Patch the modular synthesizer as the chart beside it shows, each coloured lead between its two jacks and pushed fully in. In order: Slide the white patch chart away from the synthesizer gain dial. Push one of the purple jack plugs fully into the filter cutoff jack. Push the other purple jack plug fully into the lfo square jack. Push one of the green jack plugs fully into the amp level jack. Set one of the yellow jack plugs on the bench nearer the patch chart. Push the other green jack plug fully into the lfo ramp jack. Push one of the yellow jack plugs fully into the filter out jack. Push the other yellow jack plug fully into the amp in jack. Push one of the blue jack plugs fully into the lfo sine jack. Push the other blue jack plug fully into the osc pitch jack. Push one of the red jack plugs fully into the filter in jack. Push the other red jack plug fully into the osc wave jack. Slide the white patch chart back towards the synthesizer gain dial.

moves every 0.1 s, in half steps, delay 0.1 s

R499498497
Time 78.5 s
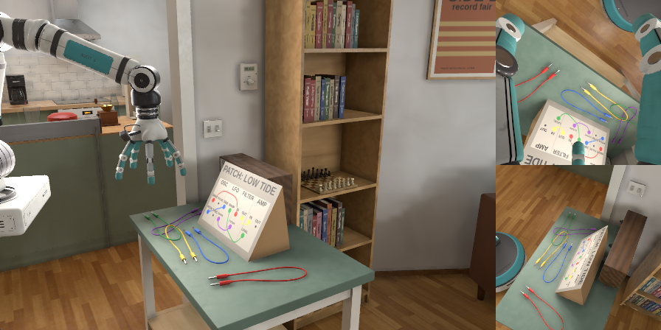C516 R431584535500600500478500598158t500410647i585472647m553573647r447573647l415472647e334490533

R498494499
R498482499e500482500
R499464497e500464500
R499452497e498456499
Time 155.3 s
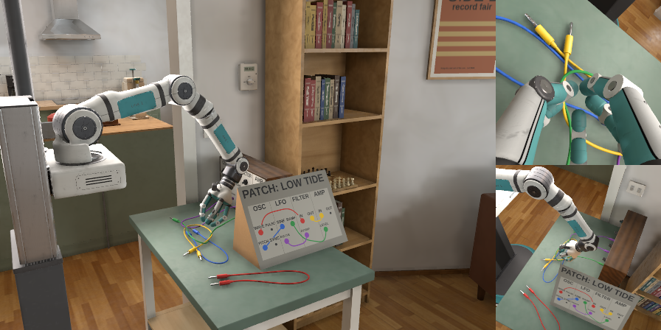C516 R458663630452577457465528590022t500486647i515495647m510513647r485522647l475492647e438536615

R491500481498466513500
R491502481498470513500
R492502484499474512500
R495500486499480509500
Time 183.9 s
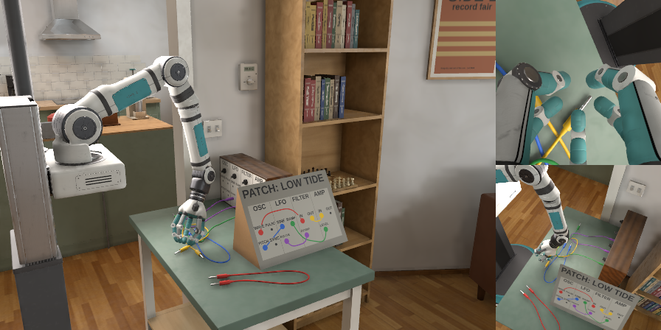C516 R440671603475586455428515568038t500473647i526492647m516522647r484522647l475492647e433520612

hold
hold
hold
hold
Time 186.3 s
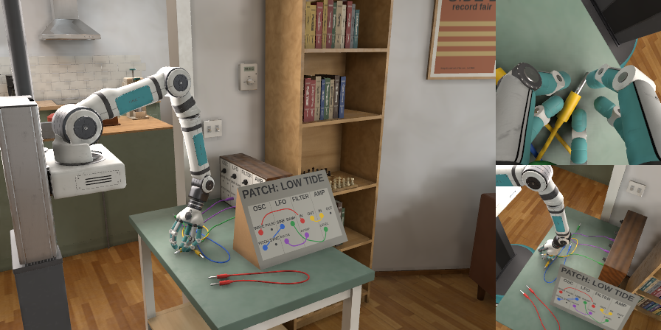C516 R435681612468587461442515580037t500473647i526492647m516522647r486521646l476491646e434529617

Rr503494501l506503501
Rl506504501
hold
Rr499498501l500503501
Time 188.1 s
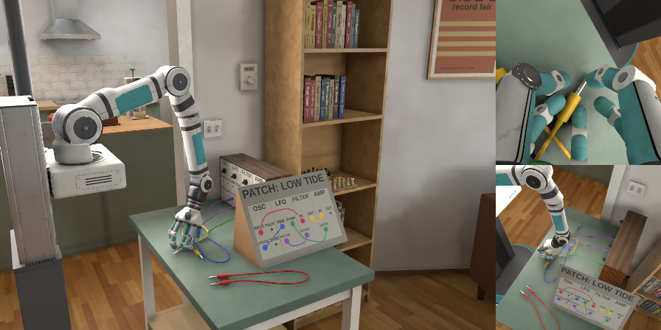C516 R434681610470587460439515578036t500473647i526492647m516522647r487519648l478491648e433529617

R490496483500488500500r501497500l502502500
R490498483500486500500l503502500
R492498484500486500500
R492498484500486500500r501497500l503502500
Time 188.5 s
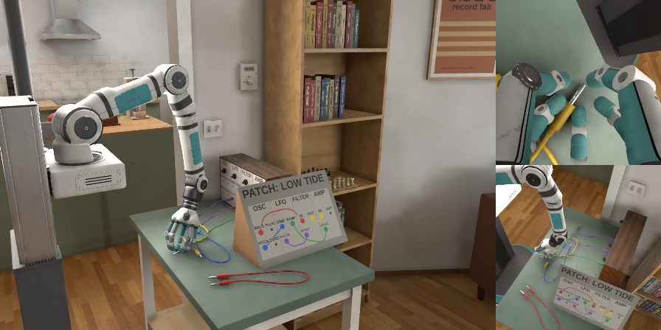C516 R432681607475587457430515570035t500473647i526492647m516522647r488518649l479492649e432527618

R492498484500488500500r501496500l503503500
R492498487500490500500l503503500
R493500490500492500500r502496500l504503500
hold
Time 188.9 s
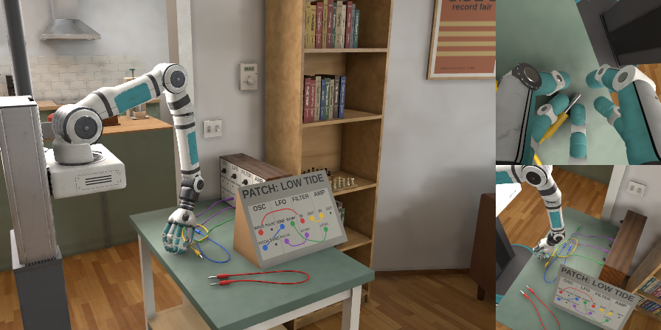C516 R431681604478587455425515565033t500473647i526492647m516522647r488515649l482495649e431526618

hold
R500498497
Rr501498499
Rr501497499
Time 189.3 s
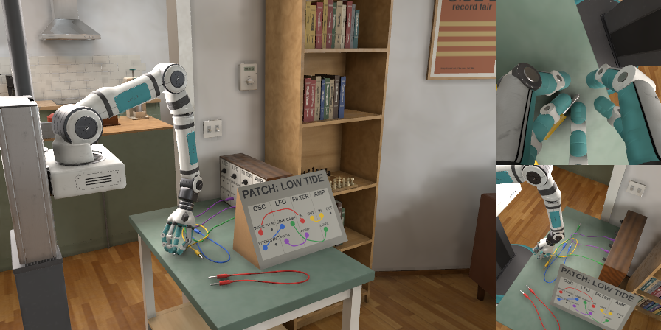C516 R431681604479587455425515564032t500473647i526492647m516522647r490514650l484495650e431526619

hold
hold
Rt500503500i497501499m498497499r498502500l496499500
Rt500510501i493502500m496494500r496506500l493498500
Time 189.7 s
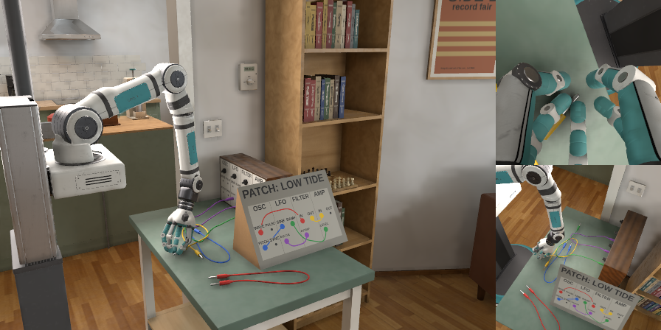C516 R431681604479587455425515564030t500473646i526492647m516522647r491512649l484495650e431526618

Rt500510501
Rt500510500i493502500m496494500r496506500l495498501
Ri494502500m496495500r496505500l497499500
Rl496498499
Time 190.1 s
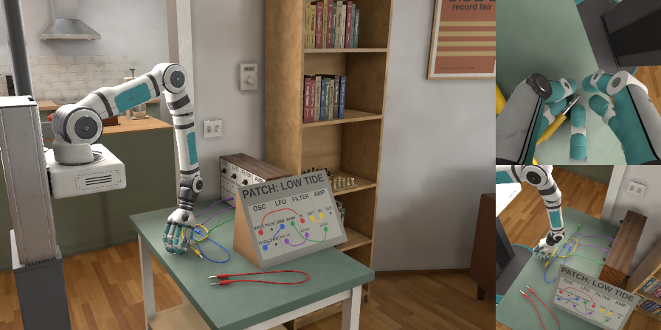C516 R431681604479587455425515564023t500484647i519494647m512516647r487518649l478493649e431526619

Rr499502500l494497500
Rl496498499
Rl499500500
Rl500501500
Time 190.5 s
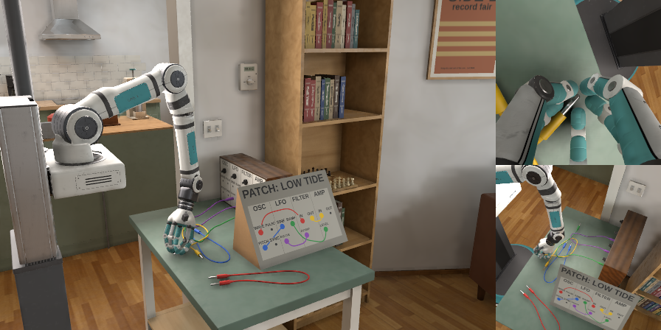C516 R431681604479587455425515564021t500486647i516495647m509513647r485520648l475491648e431526619

Rl502502500
Rl503502500
Rl502501500
Rr500500499l500500499
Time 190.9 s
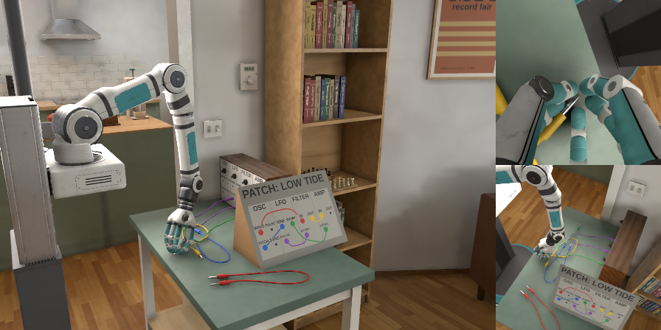C516 R431681604479587455425515564021t500486647i515495647m509513647r485520648l477493648e431526619

Rr499501499l498499499
R500498500r499501499
R507490510495506504500r499501499
R515482521487512508500
R518482526482516511500
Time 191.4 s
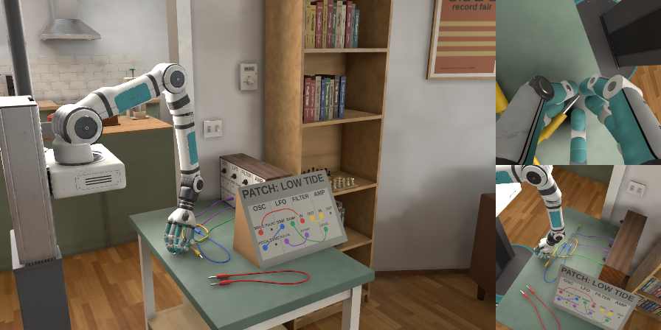C516 R432679606476585453427515566021t500486647i515495647m509513647r485521647l475492647e431527619

R518486526479518512500
R515492521480518510500
R509500514484516508500
R506510509491510506500
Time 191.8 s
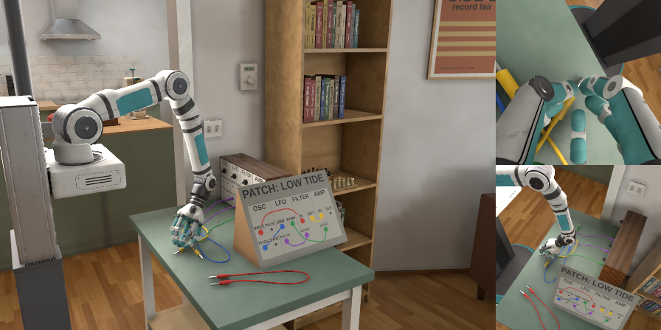C516 R435677611464576446433520572022t500486647i515495647m509513647r484521647l475492647e433533620

R504516505495506504500
R503518502
R502516501
Rl499500500
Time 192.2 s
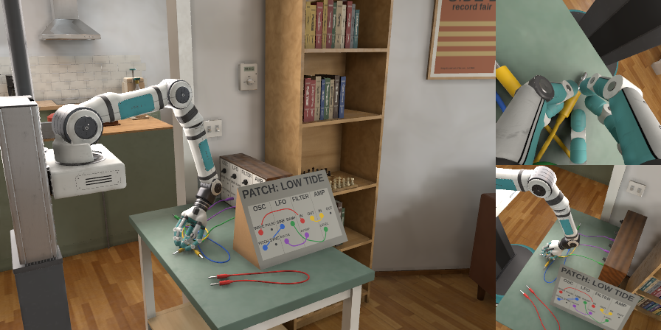C516 R436680612459572444437522574022t500486647i515495647m509513647r484521647l476492647e434540620

R498504496
R498504496r497502501
Rr495503502
Rt500498500r499499501l499502501
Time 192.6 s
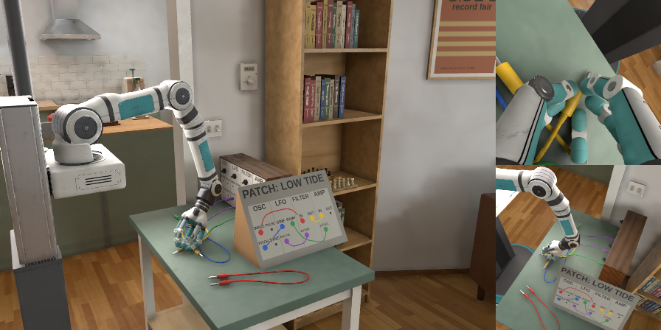C516 R436681613459572444437522574021t500486647i515495647m509513647r486521646l479491646e434541621

R498506496499506502500r501496501l502503501
R500508497499510502500l502503501
R498508496500512503500r501496501l503503501
R496508495500512503500t500501499i498501499m499499499r499499500l499503500
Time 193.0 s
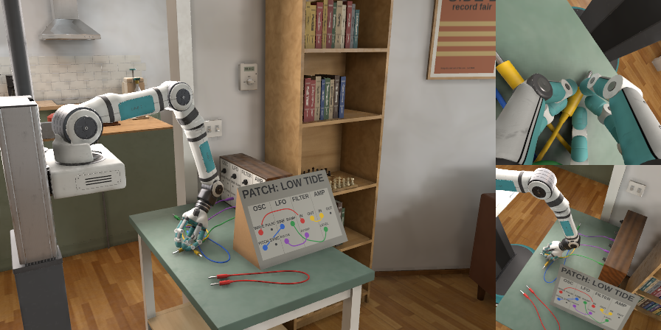C516 R436681613457572446440522577019t500484647i515495647m509513647r489518646l482491646e435542620

R495510494499510502500t500500499i500500499m500500499r501495501l501504501
R494510495r500494500l501505501
Rt500499500i501500500m501501500
Rr497494500
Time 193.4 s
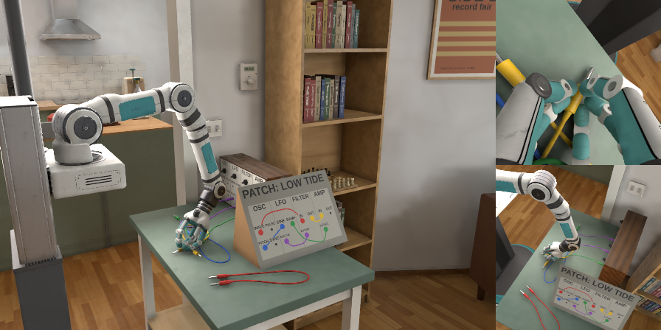C516 R437682614454572449445522580016t500484646i515495646m509512646r493516647l487491646e436543619

hold
Rr495495500l498507500
Rr495495500
Rr494494499l497508499
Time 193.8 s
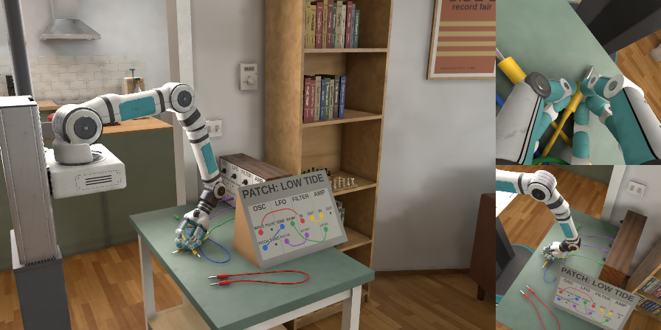C516 R436682614454572449445522580016t500483646i515495646m510513646r494515647l487490647e436543619

R494500491
R494494491r493494499l497509499
R495488494r493493499l497510500
R496480495r495492498l498511499
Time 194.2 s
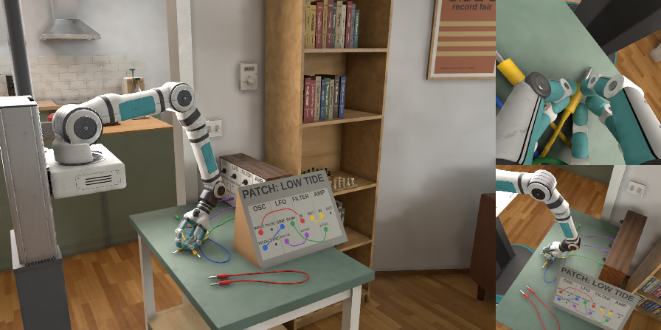C516 R436681613454572448445522580018t500483646i515495646m510513646r490516648l484491647e436542619

R498472496r497491497l500512498
R500470497
R498480496r500489496l504511497
Rr500487495
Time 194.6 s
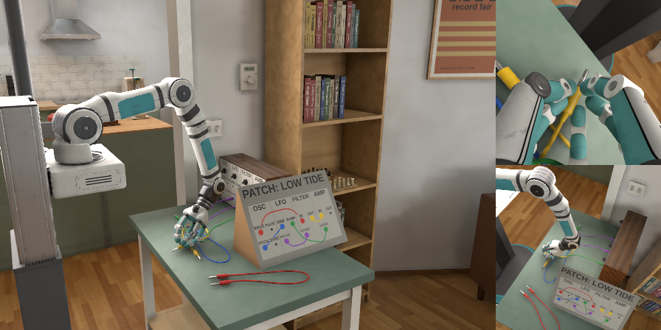C516 R436676613453572448444522580020t500483646i515495646m510513646r487517649l480494648e436538618

Rr501486495l506511496
Rr502486494
R500498497501498498500r502485493l507511495
R502496494501490498500r503485493l508512494
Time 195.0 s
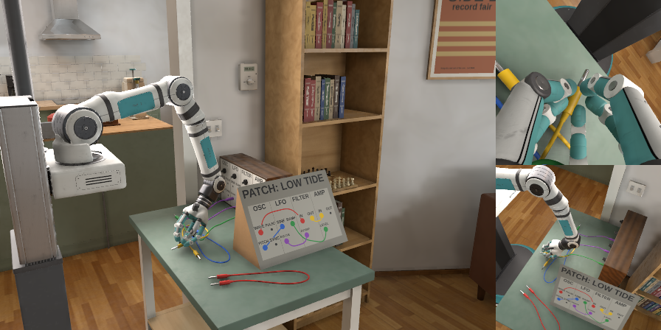C516 R436676613453572448444522580020t500483646i515495646m510513646r488517649l481494648e435537618

R504494491501480498500r502484493
R507492488501472498500r502484493l508512494
R508490486501466498500r502483493l508512494
R507490483501462498500l509513494
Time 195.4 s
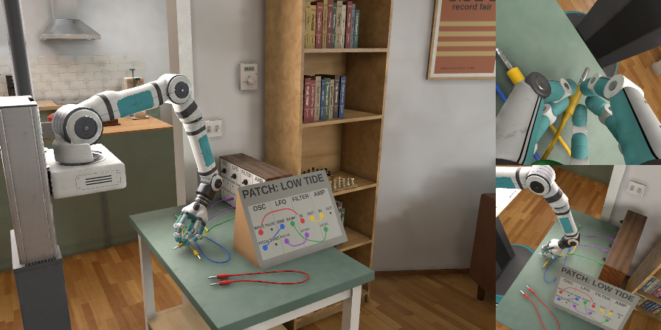C516 R437674611463573442432522570018t500483646i516495646m510513646r490516648l482493647e432534620

R507492483501462498500r501483492
R509492484500464500500r500483492
R509492487500464500500l510514493
R509494487500462500500r498483493
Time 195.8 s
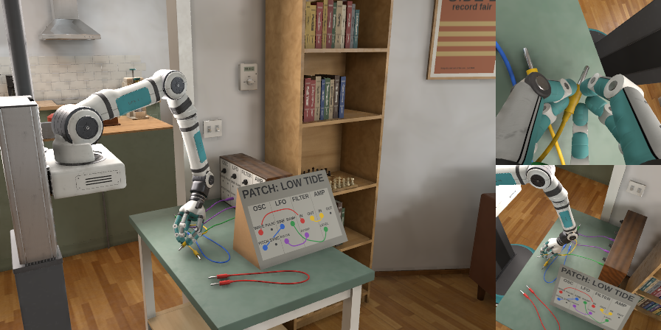C516 R439673608479573435417522552017t500483646i516495646m510513646r493514646l482493648e429532623

R511494488500462500500l511515492
R513494489500462500500r496484494
R513494492500462500500l512516491
R512496497500464500500r495484495
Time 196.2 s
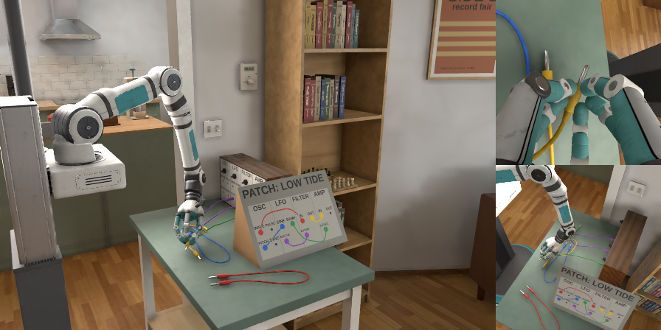C516 R443672606498573432406521526016t500483646i516495646m510513646r494513645l482493648e425529625

R516496499500464500500r494484495l513516490
R518496503500462500500l513517490
R517494507500462500500r493483495l514517489
R517492510500464500500
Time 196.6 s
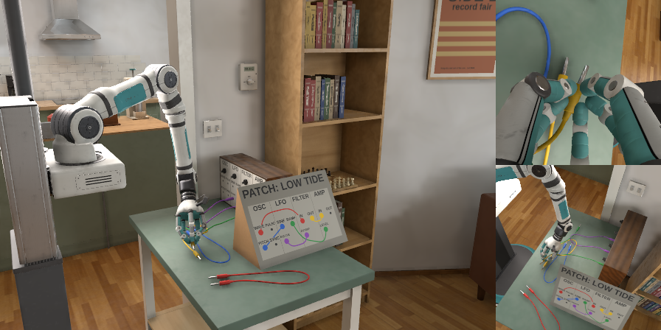C516 R447671607519573434402521495016t500483646i516495646m510513646r493513646l482493648e420527627

R519490514500464500500r492483495l515518488
R520488520502462501500
R521488525502462501500r491483494
R521486525503464500500l516518487
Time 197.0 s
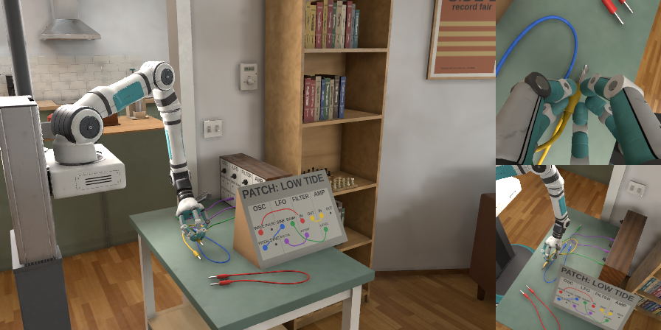C516 R452670611534573441406520472016t500483646i516495646m510513646r493513646l482493648e418524628

R523484529503464500500r490483494l516519487
R522484534502462501500l517519486
R523484537502462501500
R523484539503464500500r489482494l517519486
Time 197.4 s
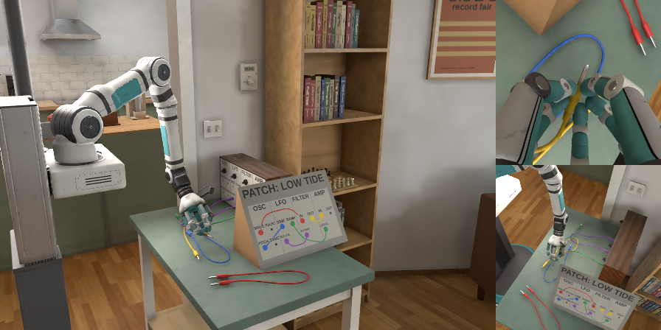C516 R457667618548574453418520447016t500483646i516495646m510513646r493514646l483493648e415521628

R527484542501464498500
R527486544500462500500r489480494l517520486
R526488546502462501500
R527488547503464500500r496476491l510519489
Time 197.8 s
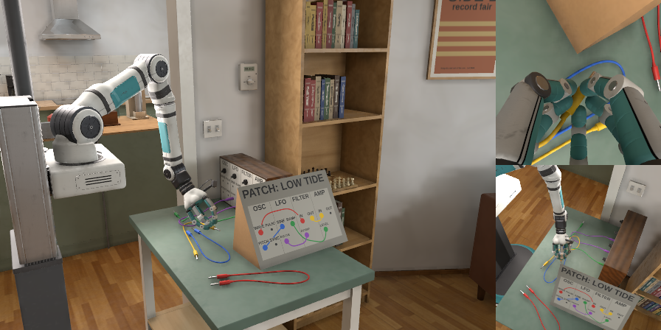C516 R463664628559574469436520426021t500483646i516495646m510513646r486518649l490494644e414518628

R529488548501464498500r505499499l493495506
R529488551501462498500r509508502l486487512
R528488553501462498500r510510502l484486512
R527490554501464498500r507507501l488491508
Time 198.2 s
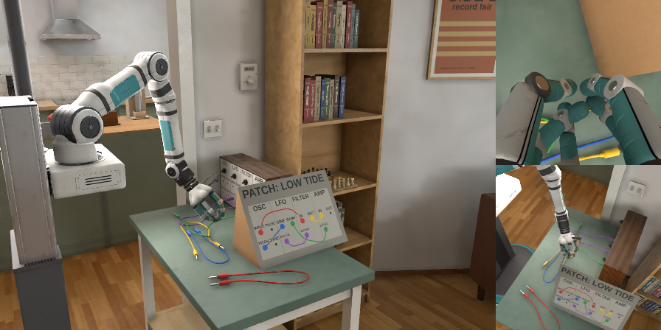C516 R470661642566574489462521410019t500484646i516495646m510513646r482507646l495502640e415516626

R526490559503464500500l492496504
R526490559503462500500r503501499l496498502
R528488560503462500500r503501500
R525488561503464500500
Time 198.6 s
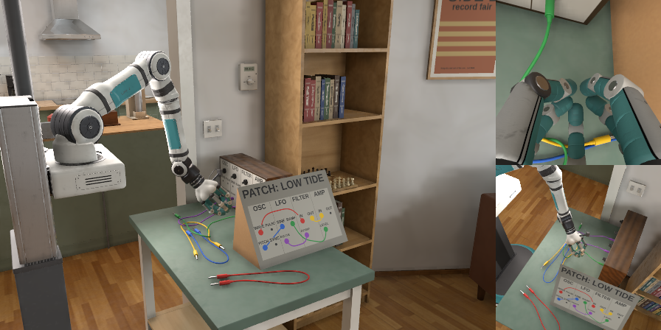C516 R476660654567574506485521403017t500483646i516495646m510513646r488512647l486496646e416516625

R523488564503464500500
R521488563501462498500
R521486560501464498500
R518488550501470498500
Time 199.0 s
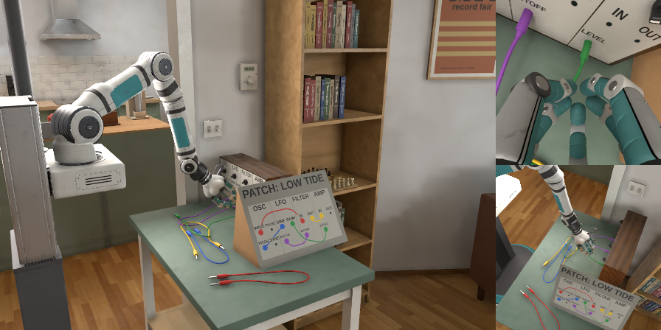C516 R481658669563573524512522403017t500483646i516495646m510513646r490513647l485495646e419517623

R513488539501476498500
R509490529500482500500
R506492519500486500500
R503494510
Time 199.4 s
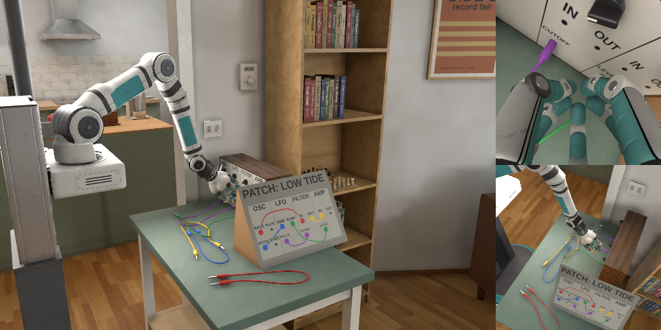C516 R484656679558573535530521407017t500483646i516495646m510513646r490513647l485495646e421517622

R502496501
hold
R500498497
Rt500498500i502499500m501502500r499503500l497499500
R495496496504508501500t500494500i506498500m503505500r497505500l494498500
